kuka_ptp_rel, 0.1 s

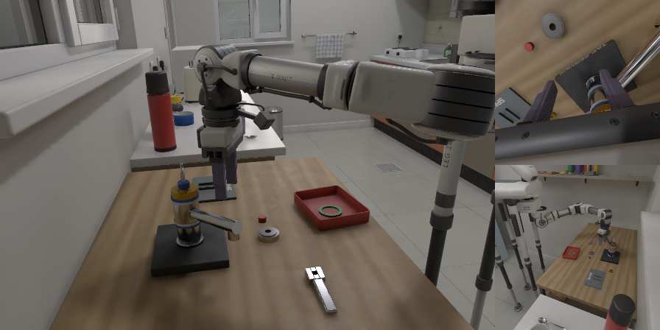R joints -29 101 84 89 79 96 -22, 768 -158 129, 0 0 -100, 64 77 0, 62. Torso joints 614. Base. Camera 1010 450 413, -40 -85 -35, -89 44 -5

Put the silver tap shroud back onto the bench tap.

PTP_REL {A1 -1.85, A2 -0.69, A3 0.97, A4 4.09, A5 0.79, A6 -1.57, A7 -5.66}
